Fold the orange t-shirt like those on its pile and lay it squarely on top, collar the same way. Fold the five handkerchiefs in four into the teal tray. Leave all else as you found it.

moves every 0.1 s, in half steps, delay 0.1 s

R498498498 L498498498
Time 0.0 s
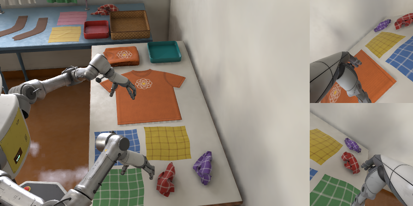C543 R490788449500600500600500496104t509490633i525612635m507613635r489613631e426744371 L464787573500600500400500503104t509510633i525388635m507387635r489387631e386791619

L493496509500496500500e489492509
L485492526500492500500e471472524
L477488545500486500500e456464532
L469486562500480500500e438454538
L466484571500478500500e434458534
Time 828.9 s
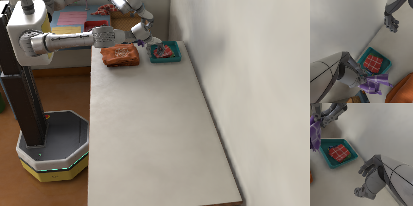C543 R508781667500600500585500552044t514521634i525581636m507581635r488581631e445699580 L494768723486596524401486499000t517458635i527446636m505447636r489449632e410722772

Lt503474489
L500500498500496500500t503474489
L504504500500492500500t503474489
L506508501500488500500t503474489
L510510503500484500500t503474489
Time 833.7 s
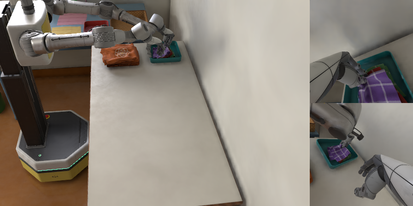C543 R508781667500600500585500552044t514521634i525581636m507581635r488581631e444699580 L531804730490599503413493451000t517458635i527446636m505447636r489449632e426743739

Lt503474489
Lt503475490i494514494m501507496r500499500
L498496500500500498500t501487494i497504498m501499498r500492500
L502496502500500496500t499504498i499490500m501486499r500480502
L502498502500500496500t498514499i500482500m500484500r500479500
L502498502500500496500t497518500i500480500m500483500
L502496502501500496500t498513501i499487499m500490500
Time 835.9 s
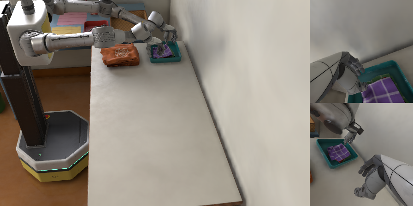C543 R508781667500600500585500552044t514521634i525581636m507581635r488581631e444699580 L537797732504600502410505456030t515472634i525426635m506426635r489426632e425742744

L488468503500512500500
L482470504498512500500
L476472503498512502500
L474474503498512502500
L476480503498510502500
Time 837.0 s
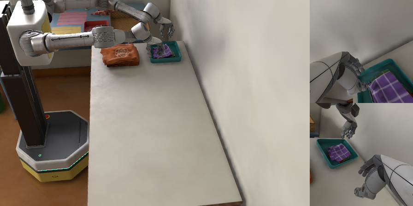C543 R508781667500600500585500552044t514521634i525581636m507581635r488581631e444699580 L530787734503600501405503470030t515472634i525426635m506426635r489426632e419736757

R494494499t500498500i500502500m500502500r500502500 L490490501500504500500t499503500i500497500m500497500r500496500
R490488497t499495500i500505500m500505500r500506500 L480482502498506500500t499507500i500493500m500493500r500493500
R483482496500502500500t499492500i500508500m500508500r500509500 L472476505498506500500t498510500i500490500m500490500r500490500
R481480496t498490500i500510500m500510500r500511500 L466472506500508502500t498511500i500489500m500489500r500489500
R482480498500502500500t498489499i500511499m500511500r500511500 L464468504498508502500t498511500i500489500m500489500r500489500
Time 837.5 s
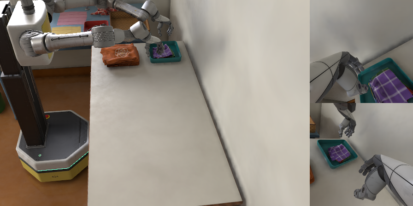C543 R506778666500600500586500552056t513515634i525587636m507587635r488588631e444698578 L526783735503600501404503474046t514480634i525418635m506418635r489418632e417734762

R482480498t498489499i500511499m500511500r500511500 L465468506498508502500t498511500i500489500m500489500r500489500e481478528
R479480496500502500500t498489500i500511500m500511500r500511500 L463470507500508504500t498511500i500489500m500489500r500489500
R481480496t498489500i500511500m500511500r500511500 L463472507499508504500t498511500i500489500m500489500r500489500
R482480498500502500500t498489500i500507501m500511500r500510500 L462470505498508502500t498511499i500489500m500489500r500489499
R480480498t499491499i500505500m500510500r500509500 L462472505499508504500t498511499i500489500m500489500r500489499
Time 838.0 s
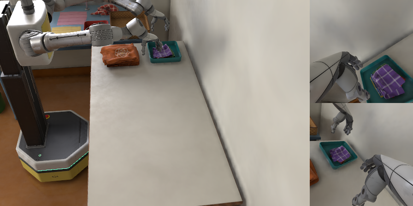C543 R502773666500600500586500550091t510497634i525605635m507605635r488606631e443694576 L516775737501600500402501481081t511497634i525400635m506400635r489400632e410729771

R480480498500502502500i500506500 L463474507499508504500t498511499i499493501m500489500r500490500
R482482498498502502500i500505499 L463474507499506504500i500493499m500492500r500492500
R482482500498502502500 L463474507500506504500
R482480500499502504500 L462476505500506504500i500497499
R480480498499500504500e495480509 L460476505499506504500i500499500
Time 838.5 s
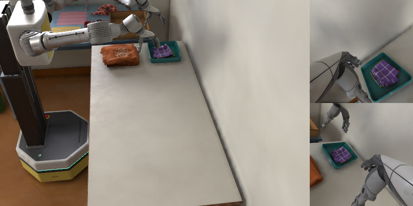C543 R497769666498600499587502548104t509490633i525612635m507613635r488613631e441691575 L506769739499600500401499488104t509510633i525388635m507387635r489387631e403725779

R480480498498500502500 L460476505499506506500
R482480500498502502500 L460476505501506506500
R482482498499502504500 L460476505500506504500
R480482498499500504500 L460476505499506504500
R480480500498500502500 L458476503499506504500
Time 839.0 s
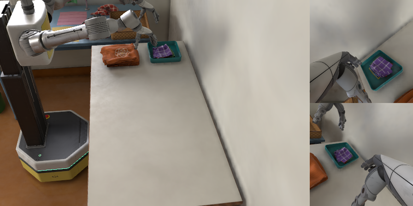C543 R492764666495600498588505548104t509490633i525612635m507613635r488613631e439685575 L496763740495600499400495493104t509510633i525388635m507387635r489387631e397721785

R482480498496502502500 L458478503500506504500e481478512
R482482498499502504500 L458480505501506506500
R480480498499500504500 L458480505499506506500
R482482498 L460480503499506504500
R484484498498502502500 L464484502
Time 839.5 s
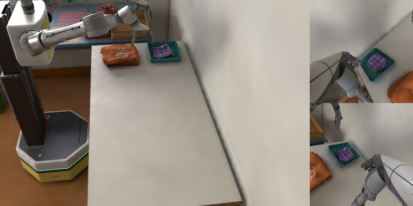C543 R487759667492600496588509547104t509490633i525612635m507613635r488613631e438681575 L484758742491600499400491499104t509510633i525388635m507387635r489387631e389715790

R488488497 L472486503500504502500
hold
R498498498 L496496499500500502500
hold
hold
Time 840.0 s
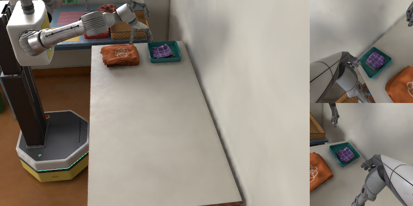C543 R485757667491600495588510546104t509490633i525612635m507613635r488613631e437679575 L480756743490599499401490501104t509510633i525388635m507387635r489387631e385713792

hold
hold
hold
hold
hold
hold
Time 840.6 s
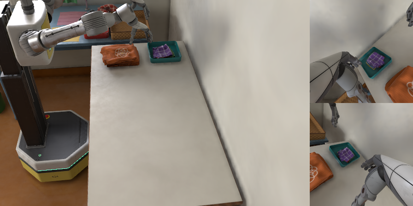C543 R485757667491600495588510546104t509490633i525612635m507613635r488613631e437679575 L480756743490599499401490501104t509510633i525388635m507387635r489387631e385713792

hold
hold
hold
hold
hold
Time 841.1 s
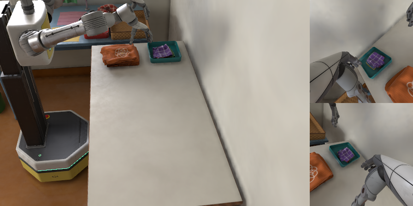C543 R485757667491600495588510546104t509490633i525612635m507613635r488613631e437679575 L480756743490599499401490501104t509510633i525388635m507387635r489387631e385713792

done
